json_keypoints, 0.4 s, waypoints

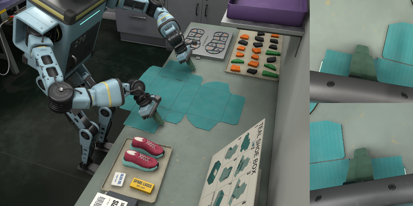R 615 -219 816, 55 3 -84, 6 -100 0, 0. L 615 254 816, 55 3 -83, 5 -100 0, 0. Base. Camera 999 -1089 1751, -32 69 -65, 91 40 -3
{"right": {"points": [549.4, -223.1, 915.8, 614.6, -209.4, 815.5, 615.7, -229.4, 815.5]}, "left": {"points": [548.6, 250.2, 915.6, 615.2, 243.7, 815.5, 614.3, 263.7, 815.6]}, "base": [0.0, 0.0, 0.000]}

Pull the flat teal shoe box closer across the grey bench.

{"right": {"points": [526.8, -217.4, 912.3, 589.8, -203.4, 810.7, 591.0, -223.6, 810.6]}, "left": {"points": [501.2, 259.9, 912.4, 565.3, 254.0, 810.6, 564.2, 274.0, 810.8]}, "base": [0.1, -0.1, 0.000]}
